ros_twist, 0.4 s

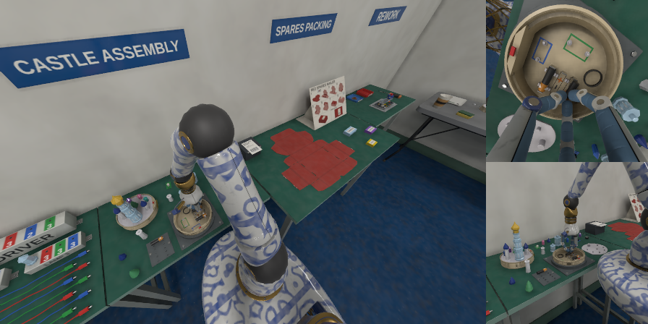R 424 81 50, 0 1 -100, 100 2 0, 6, tips 0 -9 147, 9 6 147, -11 7 147. Base. Camera 6 106 740, 56 -39 -73, -57 -82 0

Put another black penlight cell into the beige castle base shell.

twist: {linear: {x: -0.003, y: -0.001, z: -0.026}, angular: {x: 0.00, y: 0.00, z: 0.00}}
gripper: {position: 0.000}
thumb: {thumb_x: 0.000, thumb_y: 0.007, thumb_z: -0.001}
index: {index_x: -0.006, index_y: -0.003, index_z: -0.003}
middle: {middle_x: 0.005, middle_y: -0.004, middle_z: -0.001}
cmd_vel: {linear: {x: 0.000, y: 0.000}, angular: {z: 0.000}}
